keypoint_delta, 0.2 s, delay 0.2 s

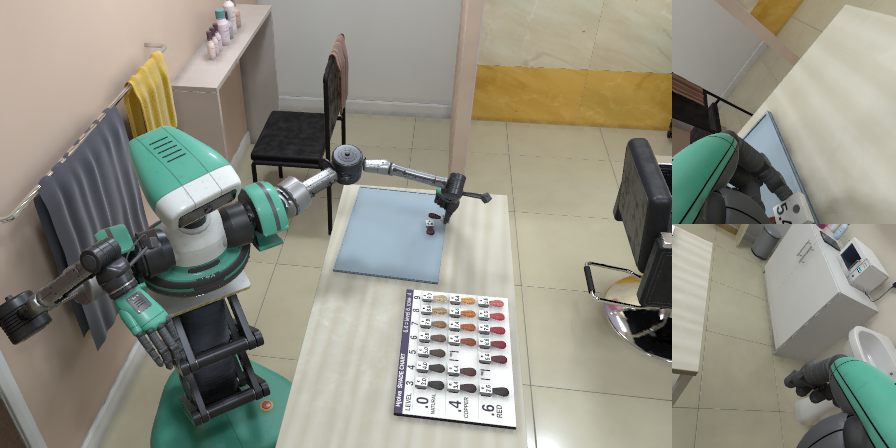R -381 1020 937, 1 100 0, 78 -1 -63, 96, tips 15 -12 123, 21 106 124, 4 106 125, -13 107 122, -28 104 102. L 335 1307 1736, -17 98 4, -22 0 -97, 11, tips 15 -28 124, 16 -64 125, 6 -44 66, -10 -41 58, -21 -40 53. Base. Camera 2191, -1 61 79, 100 2 0

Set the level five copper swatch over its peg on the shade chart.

R500500500t500500500 L494480461505501518507501495t501488497i502512497m500499498r499499498l500500499 B500500500
